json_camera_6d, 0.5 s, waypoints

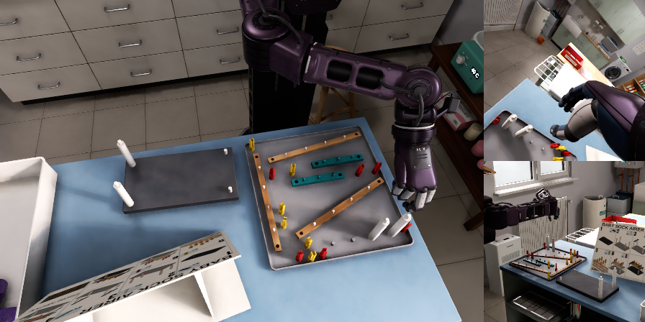R 305 59 626, 3 55 83, 12 83 -55, 32, tips 13 17 104, 20 61 105, 5 61 105, -8 34 55, -18 33 50. Base. Camera 809, -3 -53 -84
{"arm": {"position": [0.305, 0.059, 0.626], "rotation": [0.992, -0.119, 0.044, 0.123, 0.825, -0.551], "gripper": 0.032, "thumb": [0.013, 0.017, 0.104], "index": [0.020, 0.061, 0.105], "middle": [0.005, 0.061, 0.105], "ring": [-0.008, 0.034, 0.055], "little": [-0.018, 0.033, 0.050]}, "base": [0.000, 0.000, 0.000]}

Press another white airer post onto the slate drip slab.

{"arm": {"position": [0.315, 0.117, 0.714], "rotation": [0.992, -0.123, 0.040, 0.125, 0.823, -0.555], "gripper": 0.031, "thumb": [0.013, 0.017, 0.104], "index": [0.020, 0.061, 0.105], "middle": [0.005, 0.062, 0.105], "ring": [-0.008, 0.034, 0.054], "little": [-0.017, 0.033, 0.050]}, "base": [0.000, 0.000, 0.000]}
